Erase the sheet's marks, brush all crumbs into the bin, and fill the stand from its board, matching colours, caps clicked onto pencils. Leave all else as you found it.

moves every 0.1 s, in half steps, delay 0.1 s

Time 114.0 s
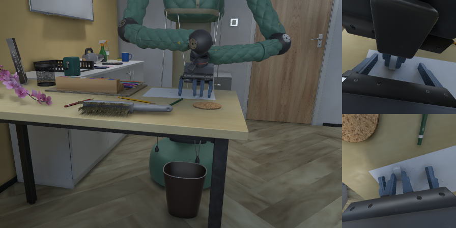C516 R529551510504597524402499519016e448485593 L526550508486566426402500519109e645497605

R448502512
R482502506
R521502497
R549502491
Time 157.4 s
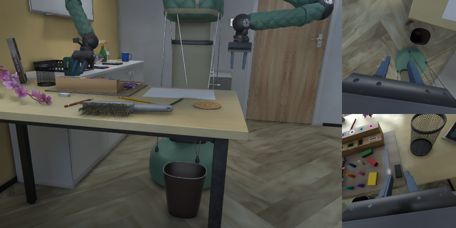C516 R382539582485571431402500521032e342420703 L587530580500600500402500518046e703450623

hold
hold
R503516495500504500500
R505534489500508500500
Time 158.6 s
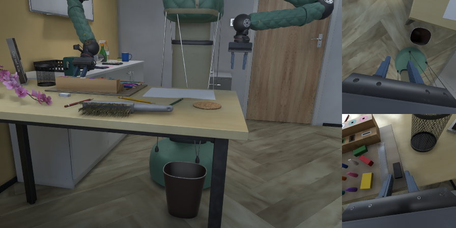C516 R382548579483571431403500524032e345430703 L588530581500600500402500518046e703450623

hold
hold
hold
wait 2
R502470500
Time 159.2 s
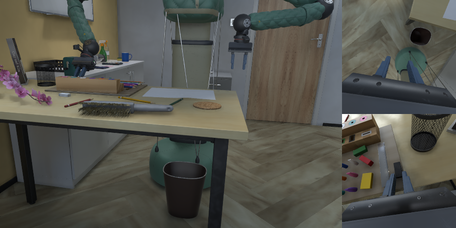C516 R382548579483571432403500524018e345430703 L588530580500600500402500518046e703450623

R505444497499504496500
R516430475504514476500
R530440454509526453500
R538454435515534440500
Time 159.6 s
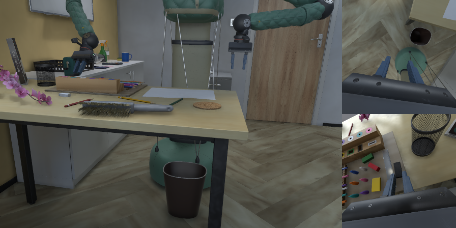C516 R385537574488575435407515533018e342424701 L588530581500600500402500518046e703450623

R542468430518538434500
R542478430522542435500
R542476430526546436500
R544476430529548439500
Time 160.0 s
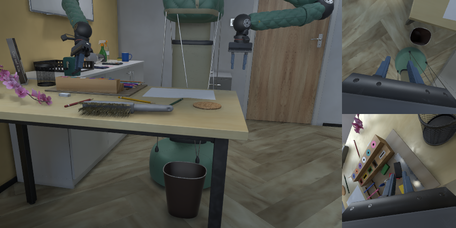C516 R393532559508585447436545562018e343429692 L587530580500600500402500518046e703450623

R546476431533548442500e518556434
R546476431536548445500
R546474431539548448500
R546474431545550451500
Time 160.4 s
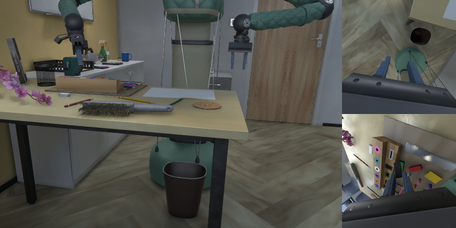C516 R400528546525589461475545586018e346438682 L587530580500600500402500518046e703450623

R544476430546550455500
R534502446537538468500
R522530470523522481500
R511528488511510490500
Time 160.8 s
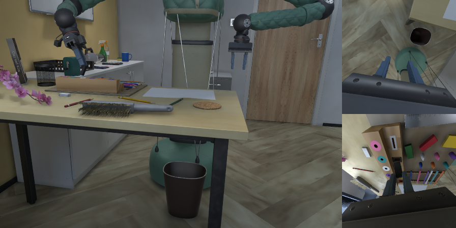C516 R408528533541588478514518597018e354453665 L588530580500600500402500518046e704450623

R504510499505504497500
hold
hold
hold
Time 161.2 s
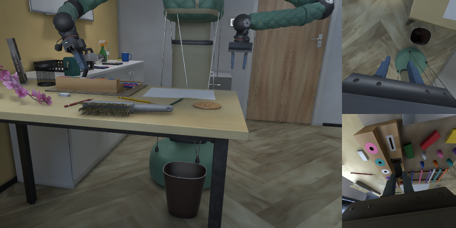C516 R409530532542588479516516597018e355454664 L588530581500600500402500518046e704450623

R500498500
hold
R498500500
hold
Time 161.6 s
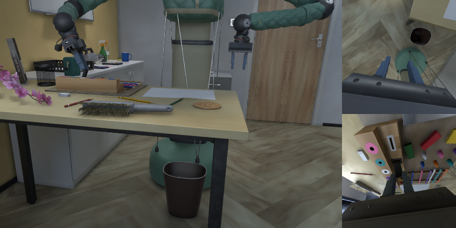C516 R409530532542588479516516597018e356454664 L588530580500600500402500518046e704450623

hold
hold
R502502499
R505506497
R504508499
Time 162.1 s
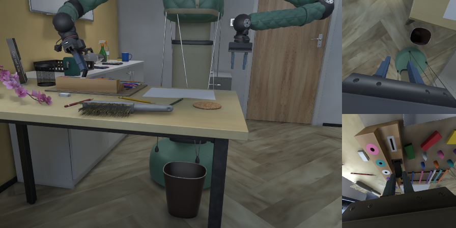C516 R409530532542588479516516597018e356455663 L588530580500600500402500518046e704450623

R502506500
R503502503
R505500505500500498500
R499498504503500488500
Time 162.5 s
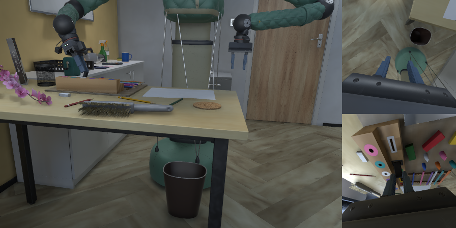C516 R409532531542588479516516597018e357456663 L588530580500600500402500518046e704450623

R494498501506500475500
R490500498510500467500
R490500498510500467500
R490502498510500467500
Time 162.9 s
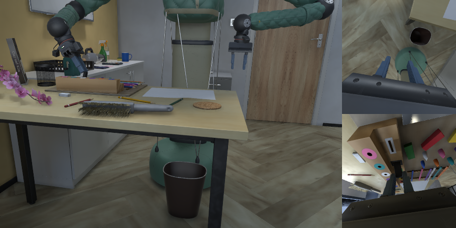C516 R408533531557581483518508598018e359459662 L588530580500600500402500518046e704450623

R490502500509500471500
R494502501507500481500
R496502499
hold
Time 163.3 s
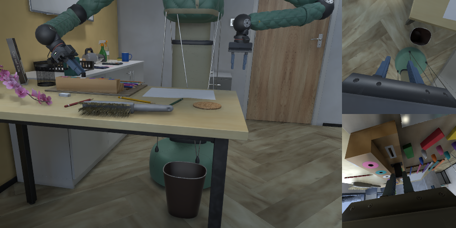C516 R406534531570571487519499598018e362463660 L588530580500600500402500518046e704450623

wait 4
R501496502
hold
hold
hold
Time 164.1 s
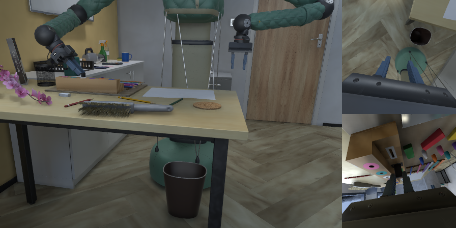C516 R406534531569571487519500598018e362463660 L588530580500600500402500518046e704450623

R501496502500500500510
hold
hold
hold
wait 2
